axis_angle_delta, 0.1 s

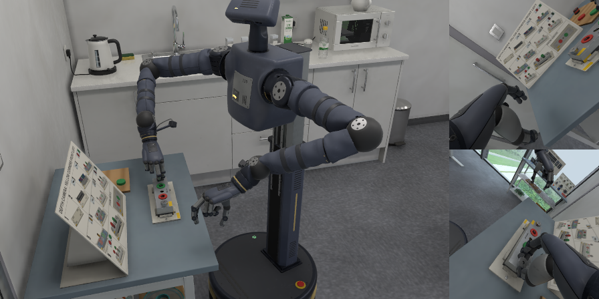R 443 -83 64, 0 0 -100, 19 98 0, 15, tips 15 32 124, 24 61 126, 7 64 125, -10 42 56, -22 42 51. L 439 329 122, 34 10 -94, -89 36 -29, 66, tips 15 -6 125, 24 -87 125, 7 -87 125, -10 -40 66, -21 -39 59. Base. Camera 873 1213 897, -43 -77 -48, -87 50 -2

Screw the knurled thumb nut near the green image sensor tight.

right position: 0.0 0.0 0.0; rotation: 0.02 0.02 -1.00 3.0; gripper: 0.0; thumb: 0.3 1.3 -0.4; index: -0.2 -0.9 -0.3; middle: 0.0 -0.7 -0.3; ring: 0.0 0.0 0.0; little: 0.1 0.0 0.0
left position: 0.0 0.0 0.0; gripper: 6.6; thumb: 0.0 0.0 0.0; index: 0.0 0.1 0.0; middle: 0.0 0.0 0.0; ring: 0.0 0.0 0.0; little: 0.0 0.0 0.0
base: 0.0 0.0 0.0
